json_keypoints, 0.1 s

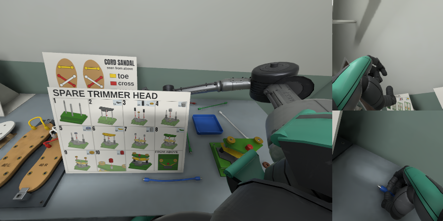R 566 -263 -5, 12 21 -97, 86 -51 -1, 0, tips 18 37 105, 19 53 107, 6 43 72, -10 40 65, -21 39 58. L 476 232 586, 76 0 -66, -66 0 -76, 15, tips 17 -25 107, 17 -68 108, 7 -43 75, -10 -40 66, -21 -39 60. Base. Head -30 38. Camera 125 -44 458, 60 -40 -69, -50 -86 6
{"right": {"points": [551.4, -287.6, 111.6, 557.0, -257.4, -4.8, 574.1, -267.6, -4.9], "thumb": [17.8, 37.1, 105.5], "index": [19.0, 53.3, 106.8], "middle": [6.3, 43.0, 72.4], "ring": [-10.0, 39.9, 64.9], "little": [-21.1, 39.2, 58.2]}, "left": {"points": [385.2, 231.2, 664.2, 464.3, 231.5, 572.3, 487.4, 231.5, 598.8], "thumb": [17.1, -25.5, 106.6], "index": [17.2, -68.1, 107.7], "middle": [6.5, -43.3, 74.5], "ring": [-9.9, -40.1, 66.1], "little": [-21.4, -39.5, 59.5]}, "base": [0.0, 0.0, 0.000], "head": [-0.531, 0.669]}

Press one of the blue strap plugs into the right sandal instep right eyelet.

{"right": {"points": [551.5, -287.4, 111.8, 557.1, -257.2, -4.6, 574.3, -267.4, -4.7], "thumb": [18.8, 47.0, 100.5], "index": [21.0, 43.3, 101.8], "middle": [6.3, 43.0, 69.4], "ring": [-10.0, 39.9, 61.9], "little": [-20.6, 39.2, 56.3]}, "left": {"points": [385.2, 231.3, 664.3, 464.2, 231.6, 572.3, 487.4, 231.6, 599.0], "thumb": [16.8, -25.3, 106.6], "index": [16.7, -68.1, 107.6], "middle": [6.5, -43.3, 74.6], "ring": [-10.0, -40.3, 65.6], "little": [-21.2, -39.5, 59.6]}}
